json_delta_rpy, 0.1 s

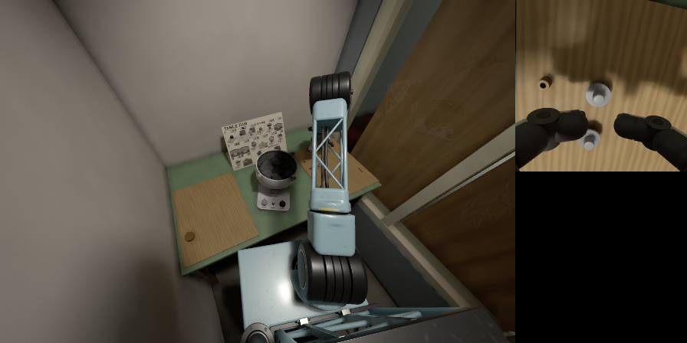R 779 -338 863, 1 -5 -100, 40 -92 5, 22, tips 0 -24 158, 30 125 157, 0 22 160, -30 125 157. Base. Camera 15 191 1700, 61 -10 -78, -16 -99 0

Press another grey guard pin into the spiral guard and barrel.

{"arm": {"position": {"x": 0.2, "y": 0.0, "z": -8.1}, "rotation": {"roll": 0.0, "pitch": 0.0, "yaw": 4.5}}}
